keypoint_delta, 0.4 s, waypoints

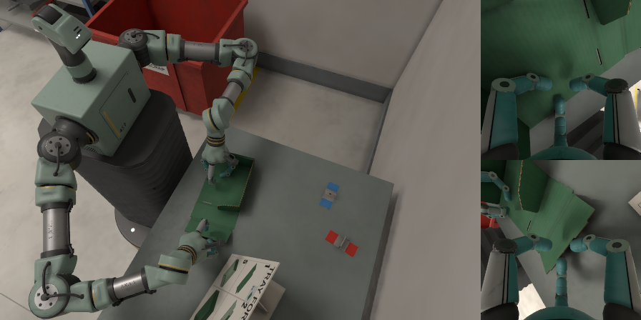R -151 985 291, 19 78 60, -23 63 -74, 31, tips 0 -23 133, 19 13 133, -20 13 132. L -129 1007 503, -10 90 -43, -21 -44 -87, 30, tips 0 23 133, 21 -12 133, -19 -12 132. Base. Camera 1867, -3 87 50, 100 4 0

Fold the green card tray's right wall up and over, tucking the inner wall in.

R504490512499499500502495508t500500499i500496500m498496501 L500513501493488478503511520t500500500i513491507m480490509 B500500500
